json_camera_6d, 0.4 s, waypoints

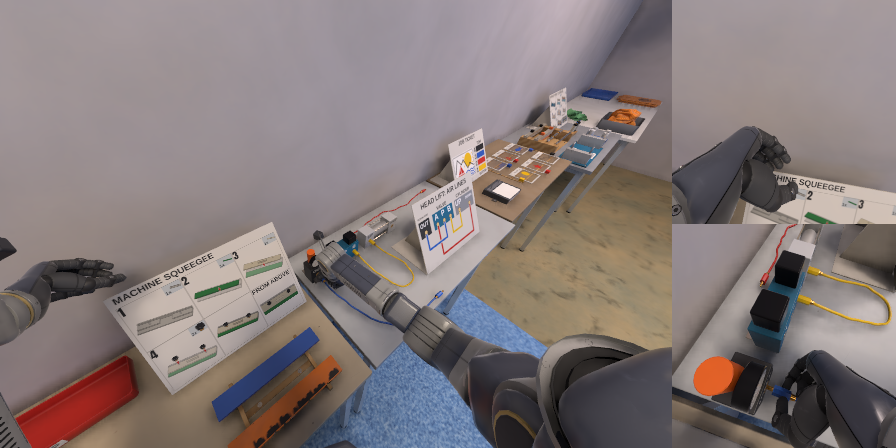R -52 205 858, -56 60 57, 72 1 69, 3, tips 18 34 106, 18 57 108, 7 46 62, -10 44 55, -23 42 50. L -434 95 461, 34 8 94, 88 32 -35, 26, tips 15 -26 125, 21 -67 125, 4 -67 125, -12 -68 122, -28 -70 109. Base. Camera 750, 0 -74 -67
{"right": {"position": [-0.052, 0.205, 0.858], "rotation": [-0.410, -0.802, 0.434, 0.720, 0.007, 0.694], "gripper": 0.003, "thumb": [0.018, 0.034, 0.106], "index": [0.018, 0.057, 0.108], "middle": [0.007, 0.046, 0.062], "ring": [-0.010, 0.044, 0.055], "little": [-0.023, 0.042, 0.050]}, "left": {"position": [-0.434, 0.095, 0.461], "rotation": [0.328, -0.944, -0.043, 0.879, 0.322, -0.351], "gripper": 0.026, "thumb": [0.015, -0.026, 0.125], "index": [0.021, -0.067, 0.125], "middle": [0.004, -0.067, 0.125], "ring": [-0.012, -0.068, 0.122], "little": [-0.028, -0.070, 0.109]}, "base": [0.000, 0.000, 0.000]}

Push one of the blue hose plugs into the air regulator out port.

{"right": {"position": [-0.052, 0.202, 0.861], "rotation": [-0.411, -0.803, 0.433, 0.720, 0.006, 0.694], "gripper": 0.000, "thumb": [0.021, 0.052, 0.096], "index": [0.022, 0.038, 0.095], "middle": [0.007, 0.045, 0.063], "ring": [-0.010, 0.044, 0.056], "little": [-0.022, 0.042, 0.051]}, "left": {"position": [-0.434, 0.095, 0.462], "rotation": [0.328, -0.944, -0.042, 0.879, 0.321, -0.351], "gripper": 0.026, "thumb": [0.015, -0.026, 0.125], "index": [0.021, -0.067, 0.126], "middle": [0.004, -0.067, 0.125], "ring": [-0.012, -0.068, 0.122], "little": [-0.027, -0.071, 0.109]}, "base": [0.000, 0.000, 0.000]}
